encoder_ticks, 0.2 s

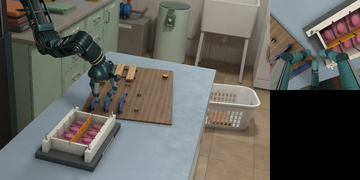R joints 35 36 79 38 -94 125, 541 -235 122, 2 2 -100, -86 -51 -3, 24, tips 0 -21 153, 18 10 152, -17 10 152. Torso joints 751. Base. Camera 984 -1466 800, -22 87 -44, 96 28 8
2446,2460,2947,2477,976,3467,24,0,-21,153,18,10,152,-17,10,152,751,0,0,2048

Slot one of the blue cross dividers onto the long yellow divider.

2379,2443,2984,2506,889,3411,24,0,-21,153,18,10,152,-18,10,152,751,0,0,2048
